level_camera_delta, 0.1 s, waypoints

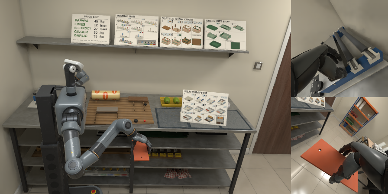R 20 930 1173, -1 100 0, 99 1 14, 84, tips 17 -4 124, 28 97 125, 6 97 125, -17 97 122. L -724 1030 2240, -7 100 0, 100 7 6, 37, tips 22 -22 123, 26 -74 125, 6 -75 125, -13 -40 67. Base. Camera 1131, 2 43 90, 100 -6 0

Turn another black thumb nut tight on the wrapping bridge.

R500499500501499499485t502533500i505481501m496489500r495494500 L495500475499500498505t494506500i500499500m500500500r500500500
